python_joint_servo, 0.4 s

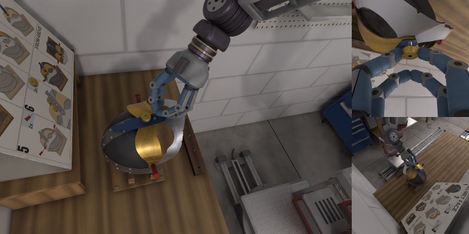R joints 47 40 96 53 48 154, 718 -360 291, 53 30 -79, -50 87 0, 19, tips 18 -17 146, 18 17 146, -18 5 142, -18 -6 142. Torso joints 559. Base. Camera 821 -94 702, -26 -48 -83, -95 26 15
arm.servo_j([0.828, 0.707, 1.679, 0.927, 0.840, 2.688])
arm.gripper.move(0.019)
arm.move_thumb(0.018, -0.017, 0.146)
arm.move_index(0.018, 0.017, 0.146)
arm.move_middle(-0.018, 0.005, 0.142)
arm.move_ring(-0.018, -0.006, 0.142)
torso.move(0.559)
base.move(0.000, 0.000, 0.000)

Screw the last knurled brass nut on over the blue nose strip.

arm.servo_j([0.825, 0.698, 1.712, 0.969, 0.791, 2.697])
arm.gripper.move(0.004)
arm.move_thumb(0.018, 0.000, 0.139)
arm.move_index(0.018, -0.008, 0.135)
arm.move_middle(-0.018, -0.007, 0.135)
arm.move_ring(-0.018, 0.006, 0.136)
